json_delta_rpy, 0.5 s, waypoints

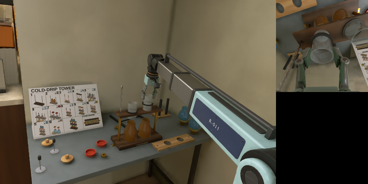R 829 -176 1042, 17 -3 -98, 22 98 0, 53. Camera -78 466 1433, 81 -50 -32, -50 -86 9

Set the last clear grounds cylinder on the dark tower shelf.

{"arm": {"position": {"x": 0.0, "y": 0.0, "z": -14.0}, "grip": 0.43}}
